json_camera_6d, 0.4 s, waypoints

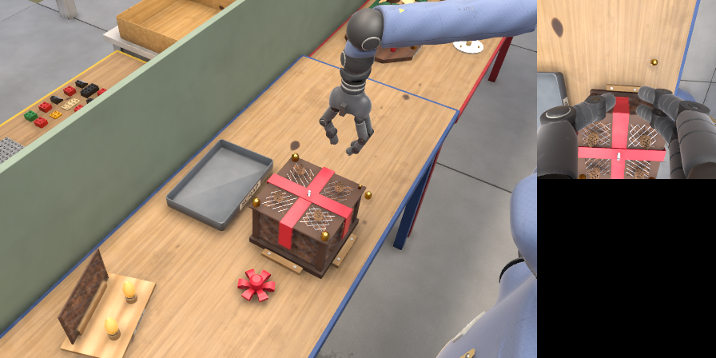R 205 -102 1417, -2 70 71, 85 39 -36, 32, tips 0 -28 176, 15 26 178, -15 27 178. Base. Camera 1161, 2 -70 -72
{"arm": {"position": [0.205, -0.102, 1.417], "rotation": [0.524, -0.599, 0.605, 0.851, 0.386, -0.355], "gripper": 0.032, "thumb": [0.000, -0.028, 0.176], "index": [0.015, 0.026, 0.178], "middle": [-0.015, 0.027, 0.178]}, "base": [0.000, 0.000, 0.000]}

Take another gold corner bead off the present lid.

{"arm": {"position": [0.075, -0.098, 1.419], "rotation": [0.524, -0.598, 0.606, 0.851, 0.387, -0.354], "gripper": 0.032, "thumb": [0.000, -0.028, 0.176], "index": [0.015, 0.025, 0.178], "middle": [-0.015, 0.027, 0.178]}, "base": [0.000, 0.000, 0.000]}
